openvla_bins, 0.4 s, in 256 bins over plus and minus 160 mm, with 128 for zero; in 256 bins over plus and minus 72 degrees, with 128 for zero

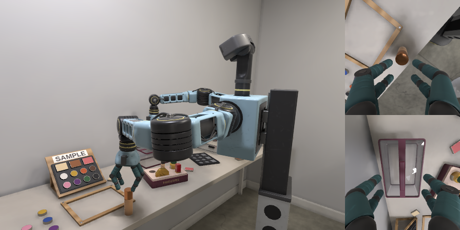R -116 126 1320, -3 99 16, 67 14 -73, 84, tips 18 -50 131, 19 50 131, -19 50 131, -19 -51 131. L -164 253 780, -4 99 15, 99 6 -13, 39, tips 18 27 131, 19 -28 131, -19 -27 131, -19 27 131. Base. Camera 497, 3 -99 -15

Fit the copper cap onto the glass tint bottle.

128 128 128 128 128 128 193 128 128 128 128 128 128 128 128 128 128 128 128 128 130 128 128 128 128 54 128 124 128 128 132 128 128 131 128 128 124 128 128 128 128
